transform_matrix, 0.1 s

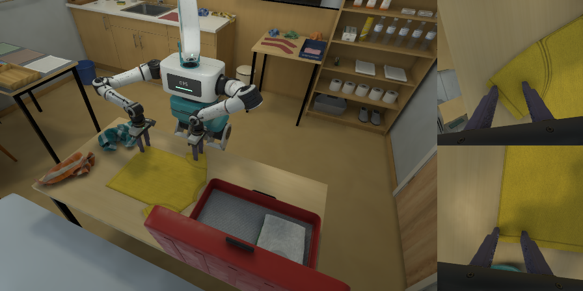R 376 -149 14, 0 0 -100, 100 0 0, 44. L 302 155 14, 0 0 -100, 100 0 0, 50. Base. Camera 1124 604 968, -68 -27 -69, -40 92 3
right matrix: 0.004 1.000 0.002 0.376 1.000 -0.004 0.000 -0.149 0.000 0.002 -1.000 0.014; gripper: 0.044
left matrix: 0.001 1.000 -0.004 0.302 1.000 -0.001 0.000 0.155 0.000 -0.004 -1.000 0.014; gripper: 0.050
base: 0.000 0.000 0.000

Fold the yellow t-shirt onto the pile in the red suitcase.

right matrix: 0.005 1.000 0.002 0.380 1.000 -0.005 0.000 -0.149 0.000 0.002 -1.000 0.011; gripper: 0.034
left matrix: 0.001 1.000 -0.004 0.307 1.000 -0.001 0.000 0.155 0.000 -0.004 -1.000 0.011; gripper: 0.040
